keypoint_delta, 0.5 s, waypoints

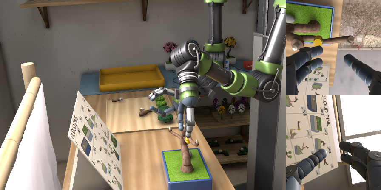R 10 485 1227, -94 -9 -32, 6 -99 8, 22, tips 0 -20 145, 12 19 147, -12 19 147. L 108 488 994, -8 100 -6, 8 -5 -100, 35, tips 0 27 145, 12 -26 147, -12 -26 146. Base. Camera 734, -2 34 94, 100 6 0

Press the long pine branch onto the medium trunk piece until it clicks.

R500500500499504500500495500t500500500i500500500m500500499 L501518501498500504500501495t500500499i500500500m500501500 B500500500
